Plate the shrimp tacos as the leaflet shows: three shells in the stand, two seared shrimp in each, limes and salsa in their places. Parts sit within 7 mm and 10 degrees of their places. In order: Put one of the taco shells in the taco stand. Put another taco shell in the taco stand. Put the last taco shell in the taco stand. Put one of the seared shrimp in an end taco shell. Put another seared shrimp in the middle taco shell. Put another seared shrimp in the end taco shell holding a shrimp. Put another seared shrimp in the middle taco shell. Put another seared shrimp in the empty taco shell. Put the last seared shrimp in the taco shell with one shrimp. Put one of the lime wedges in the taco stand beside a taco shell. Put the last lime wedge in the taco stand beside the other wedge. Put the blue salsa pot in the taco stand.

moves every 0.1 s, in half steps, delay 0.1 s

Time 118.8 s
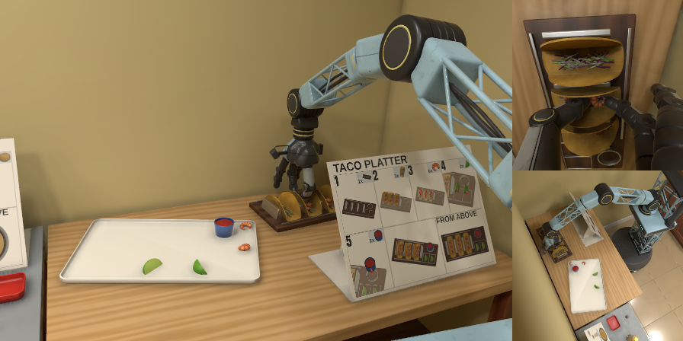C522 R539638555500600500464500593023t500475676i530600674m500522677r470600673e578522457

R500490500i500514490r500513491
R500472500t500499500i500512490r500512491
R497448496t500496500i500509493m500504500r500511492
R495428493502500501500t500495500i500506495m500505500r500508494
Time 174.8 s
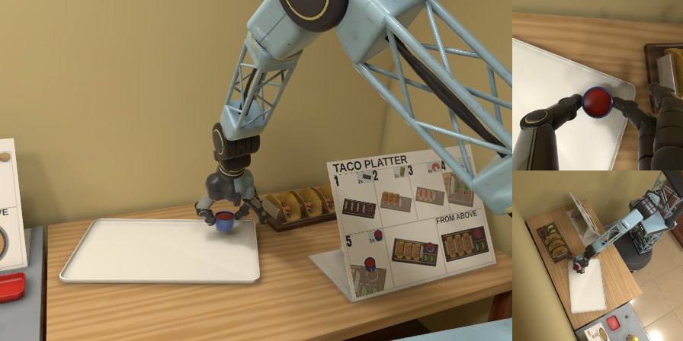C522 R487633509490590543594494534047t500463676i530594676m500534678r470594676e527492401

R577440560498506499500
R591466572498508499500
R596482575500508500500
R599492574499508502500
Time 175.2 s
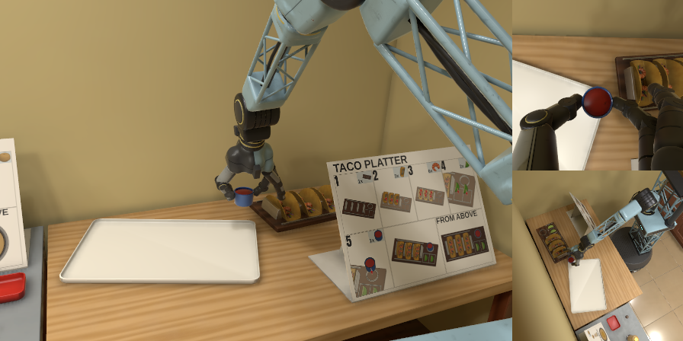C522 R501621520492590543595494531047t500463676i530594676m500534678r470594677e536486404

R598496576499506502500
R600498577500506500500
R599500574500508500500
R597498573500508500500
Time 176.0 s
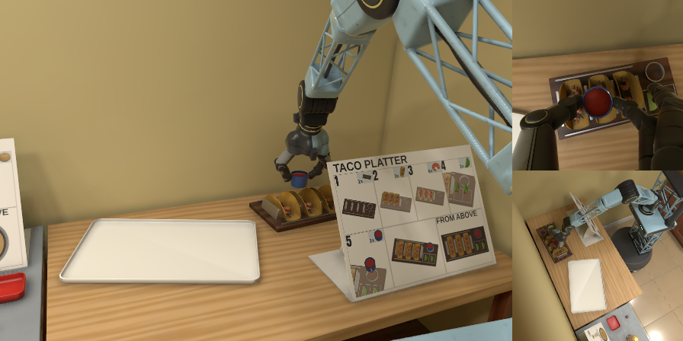C522 R543620552496590543598495521047t500463676i530594676m500534678r470594677e558492430

R599500574500508500500
R599502574500508500500
R596506575502506501500
R592516570502506501500
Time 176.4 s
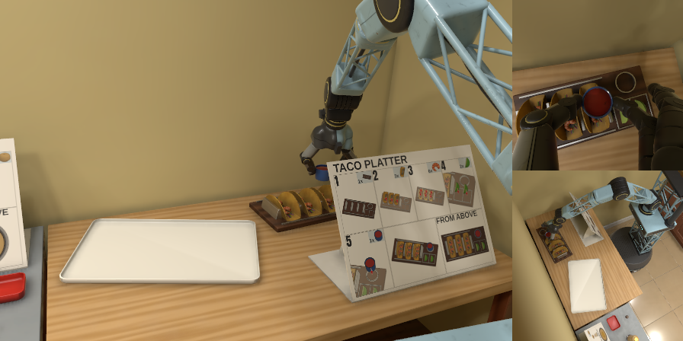C522 R560620565498590543599495516047t500463676i530594676m500534678r470594677e566496438

R582522563
R555526542
R529524522
R511514508
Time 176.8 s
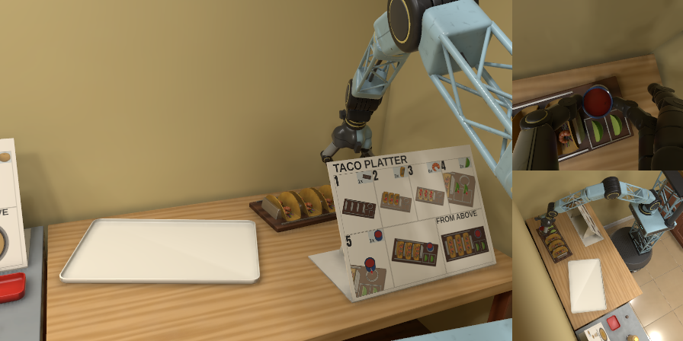C522 R576625578499590543599495513047t500463676i530594676m500534678r470594677e576505447

R505508503
hold
R501502498
hold
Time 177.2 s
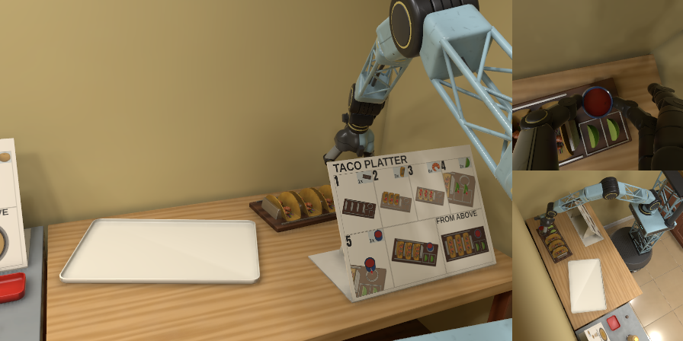C522 R578627579499590543599495513047t500463676i530594676m500534678r470594677e577507449

hold
hold
R497516501
R493534501501500498500
R494548499
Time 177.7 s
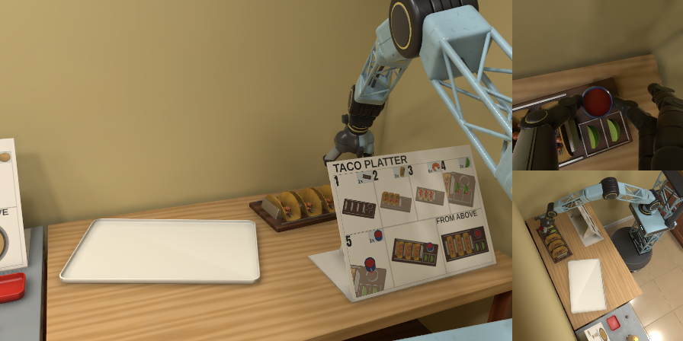C522 R578629579499590543599495513047t500463676i530594676m500534678r470594677e577507449

R496544500
R501534498
R500526500t500508498m500488497
R500512500t500503499m500496499
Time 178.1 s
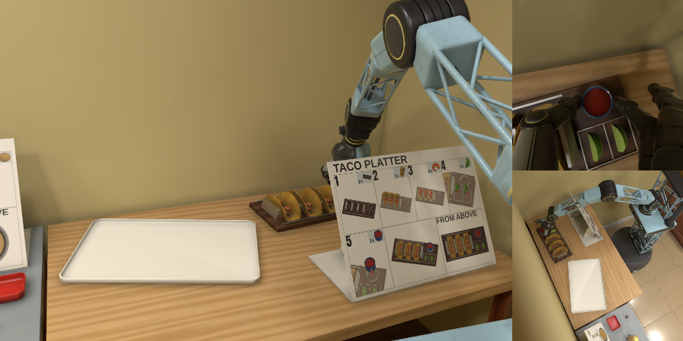C522 R577637579500590544599494513047t500463676i530594676m500534678r470594677e575512452

Rt500499500m500500501
Rm500501500
Rt500499500
Rt500499500
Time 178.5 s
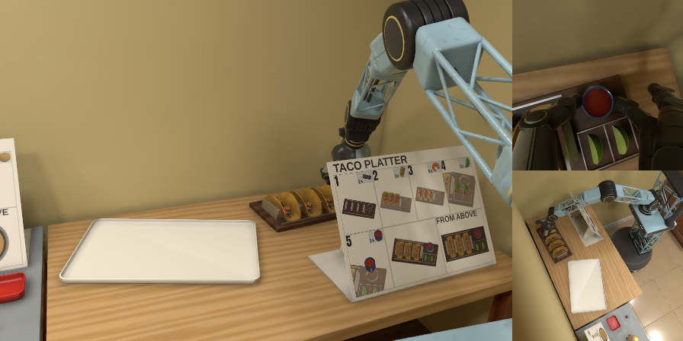C522 R577638579499590544599494513050t500462676i530594676m500536678r470594677e575512452

Rt500496500i500504498m500503500r500504498
Rt500494500i500512494m500505500r500513494
Rt500495500i500516491r500519489
Rt500498500i500520488m500502500r500521486
Rr500514490
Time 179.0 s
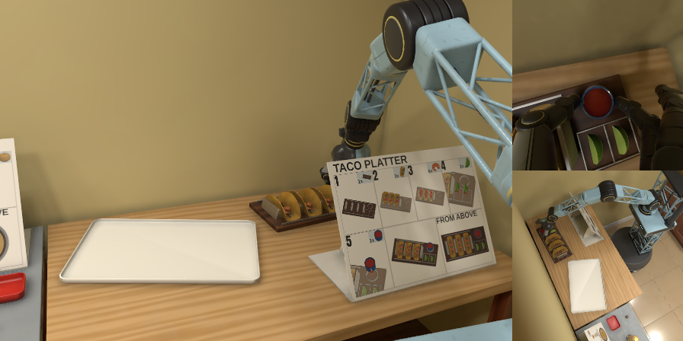C522 R577638579499590544599494513060t500457676i530610667m500540678r470612667e575513452

Ri500510493r500512491
Ri500508494
Ri500507495r500504496
hold
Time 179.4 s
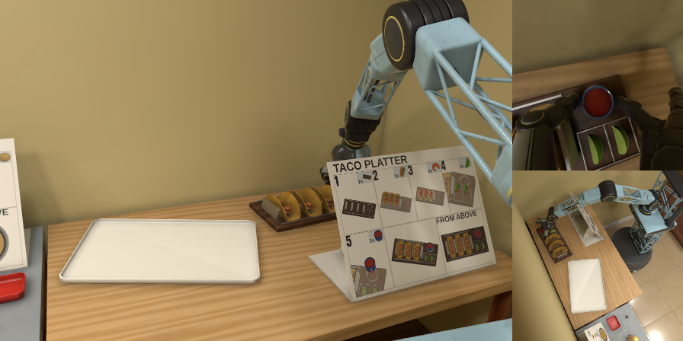C522 R577638579499590544599494513060t500457676i530621660m500540678r470623658e575513452

Rr500501499
R500490500
R500472500
R497442496t500496500m500504500
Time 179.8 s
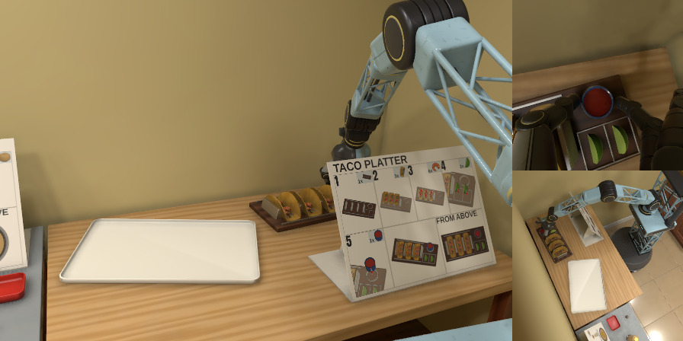C522 R577636579499590544599494513060t500457676i530624657m500540678r470625657e575511452

R496410491t500493500m500507500
R485390476504498502500t500490500m500510500
R471388456504494505500t500488500m500512500
R458396438506492505500t500488500m500512500
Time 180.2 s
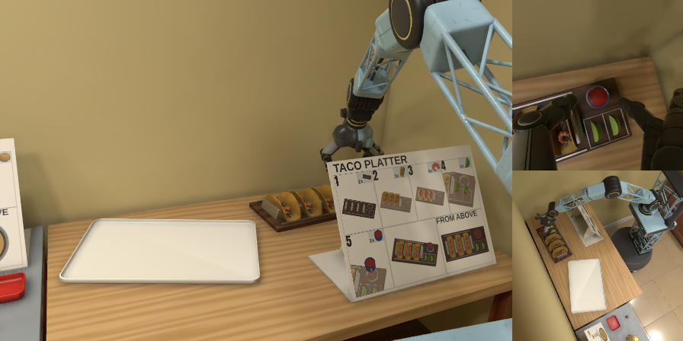C522 R574617575497589546599495515078t500449676i530624657m500550678r470624657e576498442

R452402428506490505500t500487500m500512500
R449408426508490506500t500487500m500512500
R450412427505490507500t500487500m500512500
R462428439503492506500t500487500m500511500
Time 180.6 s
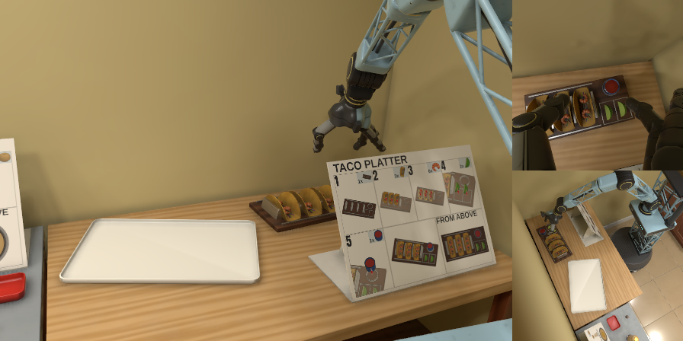C522 R565600562491586550598498520103t500436676i530624657m500563678r470624657e577484430

R472452458503494504500t500486500m500511500
R483474477t500489500m500511500
R491488491499498502500t500488500m500511500
R497494496t500491501m500511500
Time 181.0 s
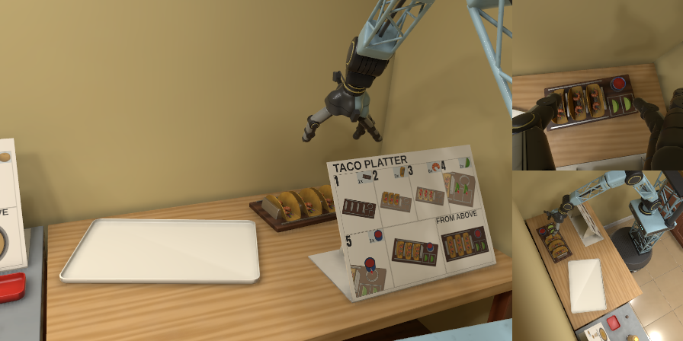C522 R560591554488585552597500524131t500422676i530624657m500577678r470624657e578475419

R501498498t500493500
R500498500500500500500t500495500
hold
hold
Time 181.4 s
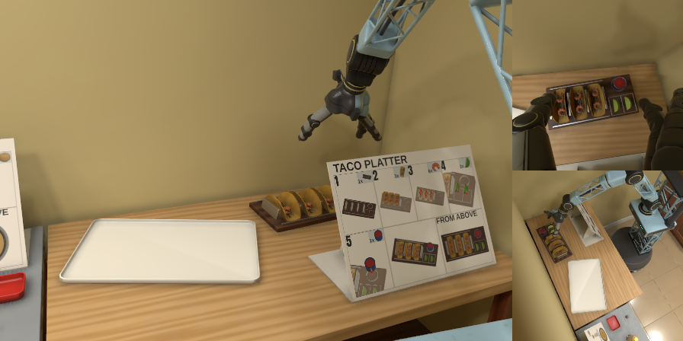C522 R560590554487585551597500524149t500413676i530624657m500586678r470624657e579474419

hold
hold
hold
hold
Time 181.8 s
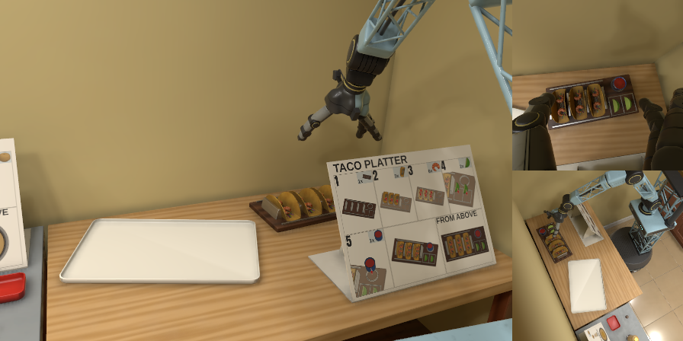C522 R560590554487585551597500524151t500412676i530624657m500586678r470624657e579474419

hold
hold
hold
hold
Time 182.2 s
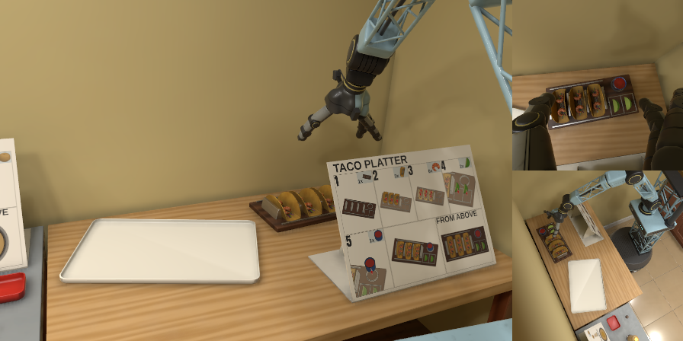C522 R560590554487585551597500524151t500412676i530624657m500586678r470624657e579474419

done
